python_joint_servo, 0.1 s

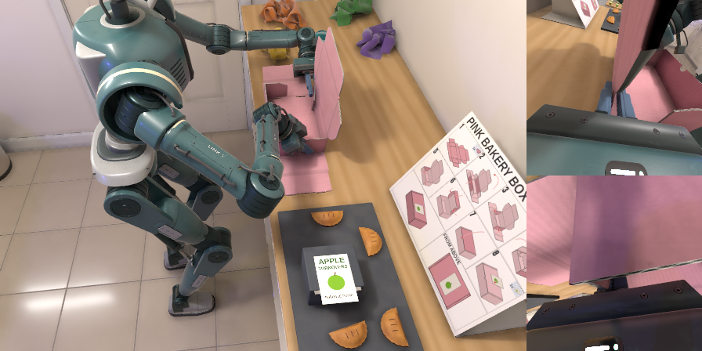R joints 61 39 -90 117 24 -75 94, 469 -101 27, 61 8 -79, 8 98 16, 2. L joints 45 25 -34 61 107 -83 96, 538 102 77, -9 -92 -39, -100 9 0, 10. Torso joints 377. Base. Camera 194 -968 917, 10 66 -74, 98 -18 -3
right.servo_j([1.061, 0.675, -1.563, 2.046, 0.426, -1.313, 1.643])
right.gripper.move(0.002)
left.servo_j([0.777, 0.444, -0.600, 1.067, 1.864, -1.454, 1.673])
left.gripper.move(0.010)
torso.move(0.377)
base.move(0.000, 0.000, 0.000)

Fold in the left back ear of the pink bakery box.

right.servo_j([1.043, 0.670, -1.576, 2.038, 0.372, -1.313, 1.671])
right.gripper.move(0.000)
left.servo_j([0.777, 0.442, -0.601, 1.064, 1.864, -1.455, 1.672])
left.gripper.move(0.000)
